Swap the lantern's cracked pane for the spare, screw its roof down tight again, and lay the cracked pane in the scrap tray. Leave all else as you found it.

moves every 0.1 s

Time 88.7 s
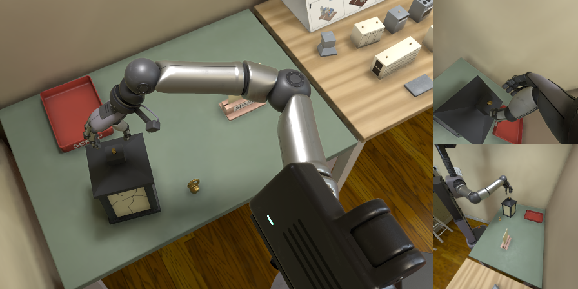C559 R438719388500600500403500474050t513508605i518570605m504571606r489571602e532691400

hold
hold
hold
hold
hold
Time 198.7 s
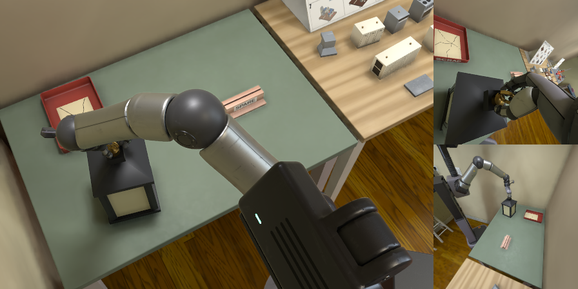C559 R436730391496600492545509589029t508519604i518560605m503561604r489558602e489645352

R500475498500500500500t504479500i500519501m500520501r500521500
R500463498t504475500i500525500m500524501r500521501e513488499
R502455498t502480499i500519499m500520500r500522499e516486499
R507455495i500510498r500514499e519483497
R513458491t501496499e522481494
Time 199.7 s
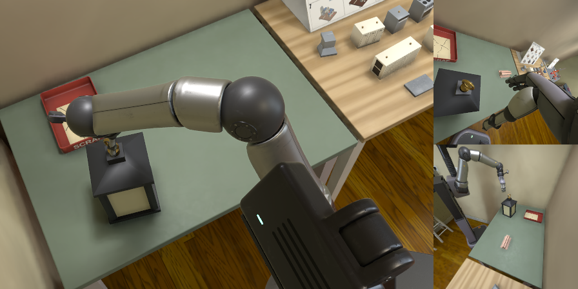C559 R450704382496600492544509589081t513490603i518589604m503590605r489590602e509630346

R507497495
hold
hold
hold
hold
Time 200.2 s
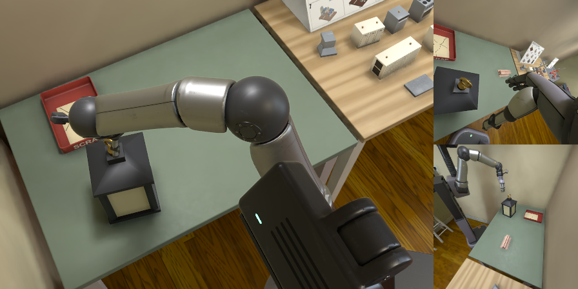C559 R451704381496600492545509589081t513490603i518589604m503590605r489590602e511629345

hold
hold
hold
hold
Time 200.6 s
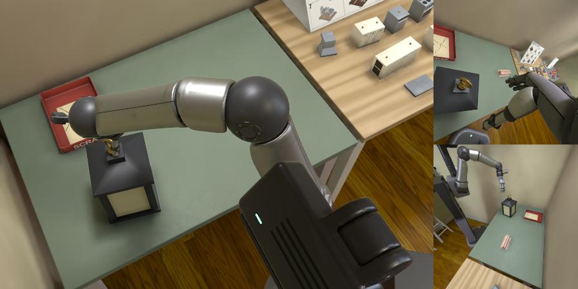C559 R451704381496600492545509589081t513490603i518589604m503590605r489590602e511629345

hold
hold
hold
hold
hold
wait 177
done
